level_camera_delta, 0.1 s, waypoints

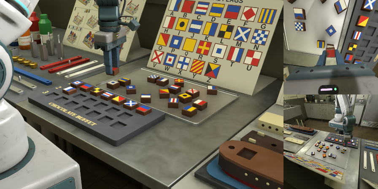R -98 350 1000, 0 100 1, -46 1 -89, 29. Camera 423, -1 41 91, 100 2 0

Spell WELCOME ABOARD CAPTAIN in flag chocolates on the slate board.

R472499470500565500471
